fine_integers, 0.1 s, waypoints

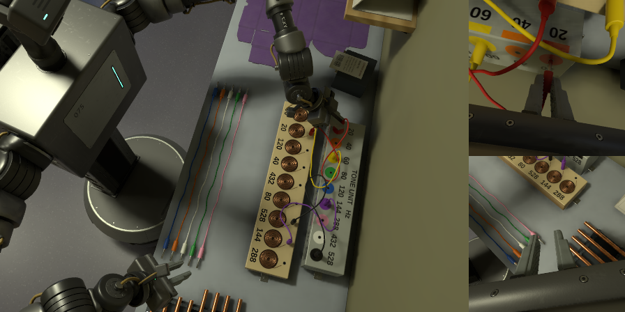R 491 -276 216, 38 52 -77, 88 -45 13, 22. L 713 311 117, 74 13 -66, -18 98 0, 12. Base. Camera 630 -284 1138, -15 33 -93, 91 42 0
49137,-27614,21646,-23062,-14923,-9227,2202,71329,31140,11748,-2049,22900,854,1213,0,0,0

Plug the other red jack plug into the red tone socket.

49126,-27670,21600,-23064,-14922,-9224,2202,71327,31100,11545,-2062,23023,820,1,2,0,2
